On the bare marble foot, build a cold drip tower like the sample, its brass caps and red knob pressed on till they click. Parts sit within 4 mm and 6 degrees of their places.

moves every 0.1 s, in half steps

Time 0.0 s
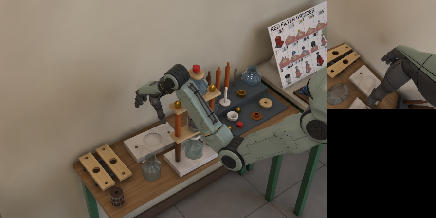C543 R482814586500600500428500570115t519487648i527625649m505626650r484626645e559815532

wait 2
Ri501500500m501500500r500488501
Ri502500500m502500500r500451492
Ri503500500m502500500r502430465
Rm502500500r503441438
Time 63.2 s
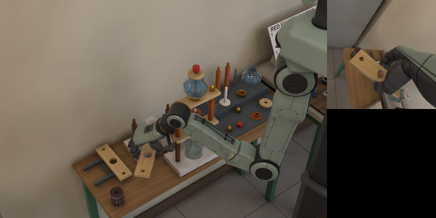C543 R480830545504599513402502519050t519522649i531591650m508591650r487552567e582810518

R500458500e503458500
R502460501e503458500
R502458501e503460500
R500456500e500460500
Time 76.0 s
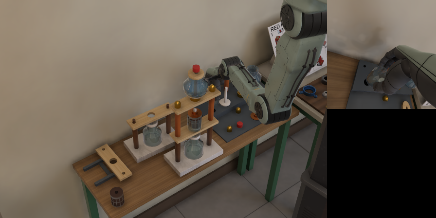C543 R547838644500600501474499597050t520521649i530591650m508590650r487550571e585764536

R498396499499502502500
R494394498499504502500r500501497
R490396493
R476398485498502499500
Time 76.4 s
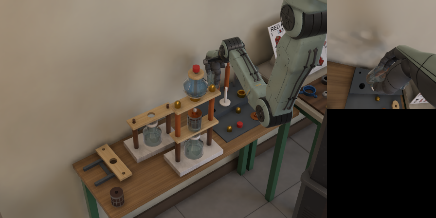C543 R546815643499600501476499597050t520521649i530591650m508590650r487551568e585764533

R463404477498504499500r500501499
R445418466
R433434456500502500500
R422450448500504500500
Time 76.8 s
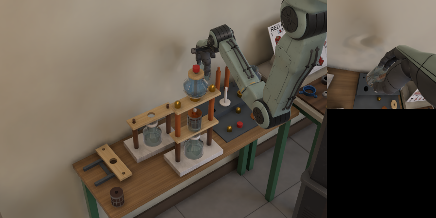C543 R533798635500600501479499598050t520521649i530591650m508590650r487551567e583764532

R414464445
R412474443497502500500
R412478443497504500500
R412480443
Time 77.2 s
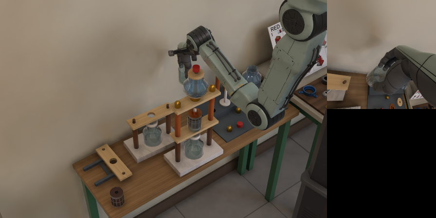C543 R514792622500600501482499598050t520521649i530591650m508590650r487551567e578764532

R412480443499502502500
R411484442499502502500
R412492443499502502500
R416510446500502500500
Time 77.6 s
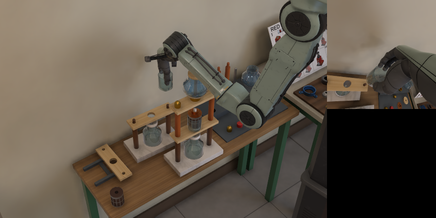C543 R494790609500600501484499599050t520521649i530591650m508590650r487551567e570762532

R422534448500502500500
R437562460499502502500
R459582474
R480576487499502502500
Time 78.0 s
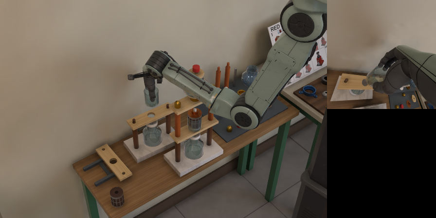C543 R482804601500600501485500599050t520521649i530591650m508590650r487551567e565761531

R494560495
R500532500
hold
hold
hold
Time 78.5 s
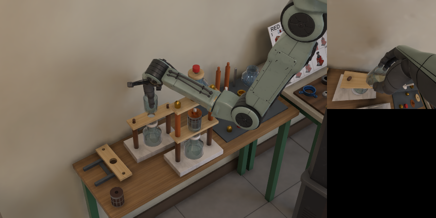C543 R481810601499600500486500599050t520521649i530591650m508590650r487551567e565761530

hold
R499500502
R499502502497500500500
R500506503
R500508503
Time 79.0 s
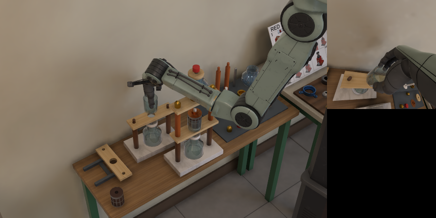C543 R481811601499600499486501599050t520521649i530591650m508590650r487551567e565761530

R500508500
R500510500
R500510500t500519497
R500510500
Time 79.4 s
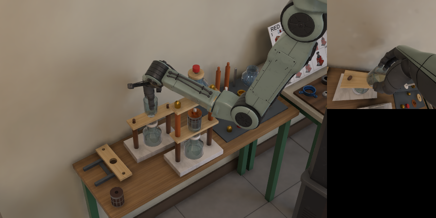C543 R481813602499600499486501599050t519521649i530591650m508590650r487551567e565761530

R500510500
R500510500
R500510500
R500510500
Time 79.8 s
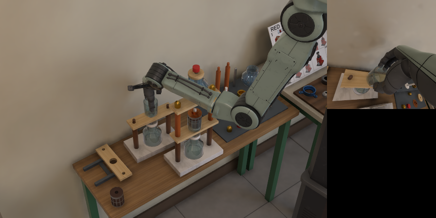C543 R481816602499600499486501599050t519521649i530590650m508590650r487551567e565761530

R500510500
R501510498
R501510498
R500510500
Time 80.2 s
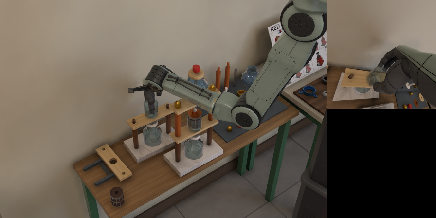C543 R481818601499600499486501599050t519521649i530590650m508590650r487551567e565761530

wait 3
Rt500511498i500495499m500495499
Rt500501500i500499500m500499500
Rt500499500i500501500m500501500
hold
Rt501500500i500501500m500501500
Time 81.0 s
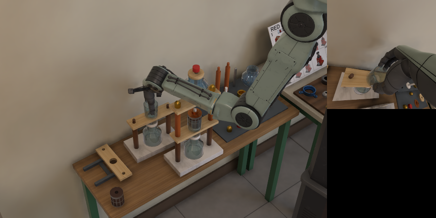C543 R481819602499600499486501599054t519518649i531592650m508591650r487551567e565761530

Rt500499500i500501500m500501500
Rt500496500i500505500m500505500
R500498500t500494500i500507500m500507500r500498505
R500494500t500496500i500505500r500497508
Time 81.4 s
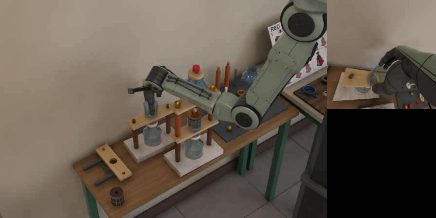C543 R481819602499600499486501599064t519514649i531597650m508597650r487550570e565761530

R500488500r500498509
R500478500r500499507
R500472500t500501500
R500470500r500500502
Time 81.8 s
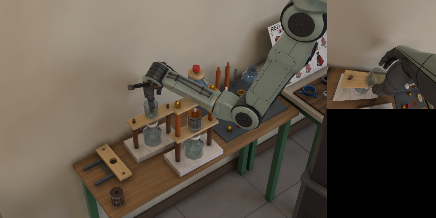C543 R481814602499600499486501599066t519514649i531598650m508599650r487548579e565761530

R500472500r500500501
R500482500r500500501
R500494500
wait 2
Rt501499500i500501500m500499499
